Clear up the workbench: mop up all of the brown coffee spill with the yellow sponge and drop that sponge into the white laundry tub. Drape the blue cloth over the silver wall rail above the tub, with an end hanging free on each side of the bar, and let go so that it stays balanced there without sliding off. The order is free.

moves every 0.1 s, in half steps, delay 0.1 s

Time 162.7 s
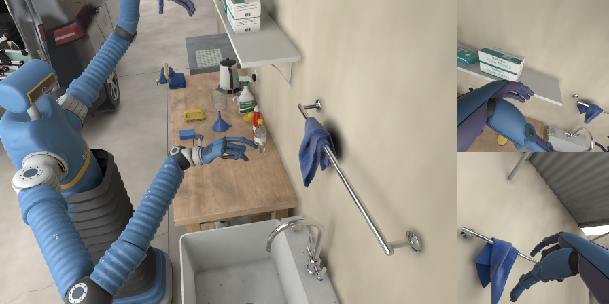C541 R508671447594534504534412467049t515496642i515586642m506534580r491532570e400698342 L444593573543553427421483441116t515527639i523389642m506389642r489389637e352646673

hold
hold
hold
hold
hold
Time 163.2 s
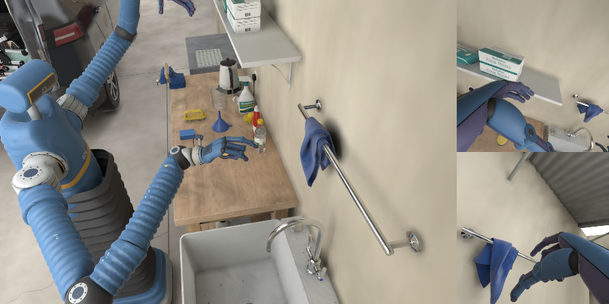C541 R508671447594534504534412468049t515496642i515586642m506534580r491532570e400698341 L444593573543553427421483441116t515527639i523389642m506389642r489389637e352646673

R497498504
hold
hold
hold
hold
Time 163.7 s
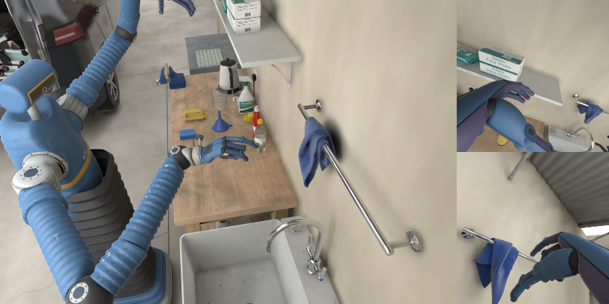C541 R508671447594534504534412468049t515496642i515586642m506534580r491532570e400698342 L444593573543553427421483441116t515527639i523389642m506389642r489389637e352646673

hold
hold
hold
hold
hold
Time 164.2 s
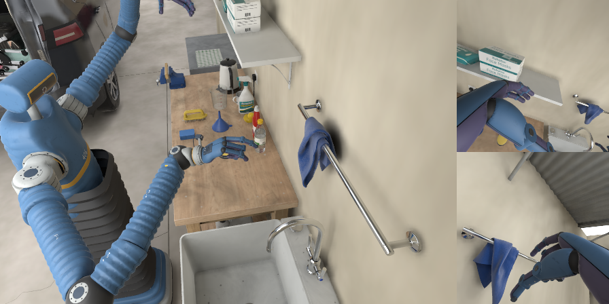C541 R508671447594534504534412468049t515496642i515586642m506534580r491532570e400698342 L444593573543553427421483441116t515527639i523389642m506389642r489389637e352646673

hold
hold
hold
hold
hold
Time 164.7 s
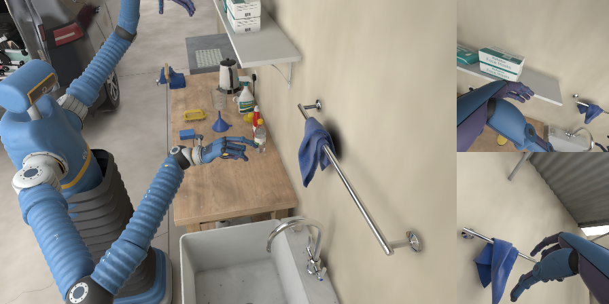C541 R508671447594534504534412468049t515496642i515586642m506534580r491532570e400698342 L444593573543553427421483441116t515527639i523389642m506389642r489388637e352646673

hold
hold
